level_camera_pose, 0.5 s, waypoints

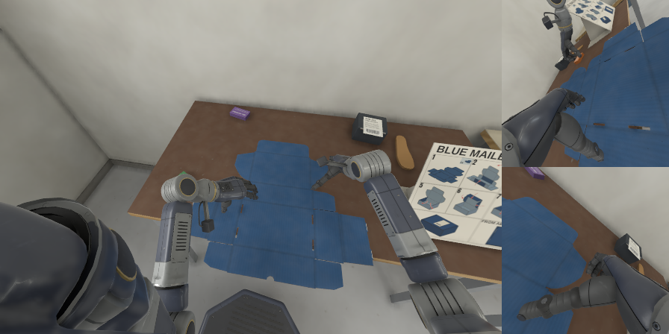R 289 597 418, -2 100 -2, 18 3 98, 90, tips 86 -23 93, 23 80 105, 5 84 111, -13 78 106, -32 69 91. L -39 607 327, 12 98 16, -91 17 -39, 96, tips 15 10 124, 21 -105 124, 4 -105 126, -13 -104 122, -28 -100 105. Base. Camera 1437, 0 79 62, 100 0 0
R572649354498600498518503598090t500500500i500500500m500500500r500500500l500500500 L490652332512598516409517461096t500500500i500500500m500500500r500500500l500500500 B500500500

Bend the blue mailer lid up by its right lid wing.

R570653377494598480525521595090 L507654307506599516400505505096t500501500m500499500r500497500l500495497
